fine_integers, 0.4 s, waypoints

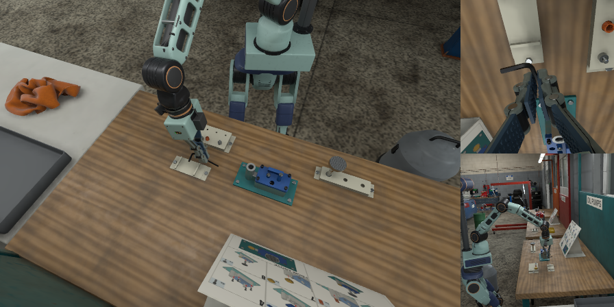R 537 -233 85, 13 22 -97, -97 21 -8, 5. Base. Camera 888 -139 681, -52 -1 -85, -4 100 1
53671,-23279,8484,-18267,22484,1286,466,0,0,0

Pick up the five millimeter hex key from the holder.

55460,-17203,11815,-22296,23797,-4113,0,-7,-6,-1
